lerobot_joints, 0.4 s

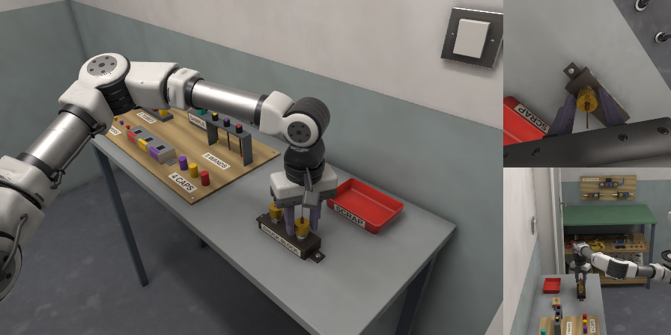R joints -31 110 94 99 71 83 -128, 722 -173 58, -1 0 -100, -88 48 1, 37. Torso joints 537. Base. Camera 314 -517 566, 53 63 -57, 74 -67 -5
{"j1.pos": -30.6, "j2.pos": 109.5, "j3.pos": 94.4, "j4.pos": 99.2, "j5.pos": 70.9, "j6.pos": 83.0, "j7.pos": -127.9, "grip.pos": 33, "t1.pos": 536.7, "forward.pos": 0.0, "left.pos": 0.0, "turn_left.pos": 0.0}

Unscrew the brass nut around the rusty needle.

{"j1.pos": -30.8, "j2.pos": 105.2, "j3.pos": 90.8, "j4.pos": 99.1, "j5.pos": 74.5, "j6.pos": 87.2, "j7.pos": -77.1, "grip.pos": 33, "t1.pos": 536.8, "forward.pos": 0.1, "left.pos": 0.0, "turn_left.pos": 0.0}
